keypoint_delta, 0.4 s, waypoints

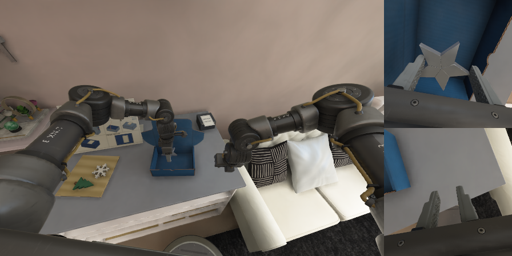R 164 582 337, -1 95 31, 100 1 0, 28. L -107 628 432, 0 100 -1, 5 -1 -100, 71. Base. Head 6 45. Camera 741, 2 70 71, 100 -3 0

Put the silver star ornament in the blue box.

R495501502500500498500500500 L574505514500500508501500492 B501500499
